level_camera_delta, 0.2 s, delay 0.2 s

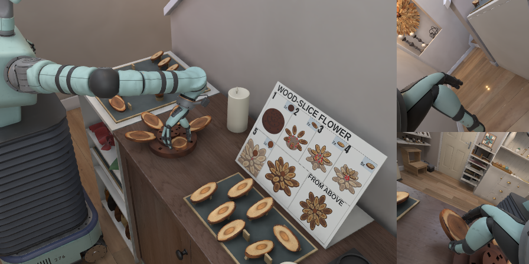R -70 912 1103, 21 94 -27, -93 11 -35, 48, tips 13 12 104, 18 73 107, 4 72 105. L -846 1007 1883, 0 100 0, -85 0 -52, 81, tips 13 10 103, 18 -89 104, 3 -90 105. Base. Camera 1816, -1 62 78, 100 1 0

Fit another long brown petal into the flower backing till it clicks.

R500507500499500499485t501524494i500491500m501484496 L500500500500500500500t500500500 B500500500
